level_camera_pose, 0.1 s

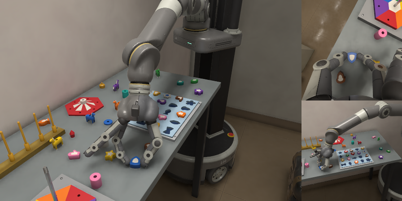R -51 452 483, -7 88 -47, -99 -3 10, 26, tips 0 -25 177, 30 125 157, 0 25 179, -30 124 157. Base. Camera 1278, -1 49 87, 100 2 0
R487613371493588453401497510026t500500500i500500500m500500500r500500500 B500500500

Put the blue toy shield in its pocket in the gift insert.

R487611371493588454401497510011t500503499i500495504m500495498r500493506
